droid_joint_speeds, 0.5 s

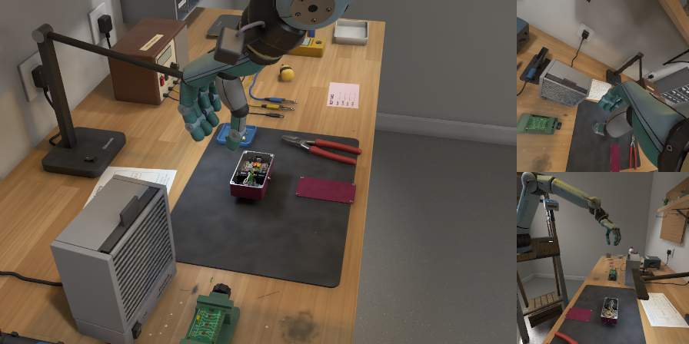R joints -34 34 12 84 -32 31 39, 767 417 285, 0 0 -100, 90 44 0, 31, tips 15 23 124, 21 70 126, 4 69 125, -12 70 122, -28 76 109. Torso joints 697. Camera 250 678 652, 68 -43 -60, -53 -85 0

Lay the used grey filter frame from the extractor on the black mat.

[-0.03, 0.46, 0.23, -0.61, 0.04, 0.14, -0.43, 0.76, 0.000, 0.006, -0.001, 0.000, -0.004, -0.001, 0.000, -0.004, -0.001, 0.000, 0.000, 0.000, -0.001, -0.006, 0.000, 0.000]
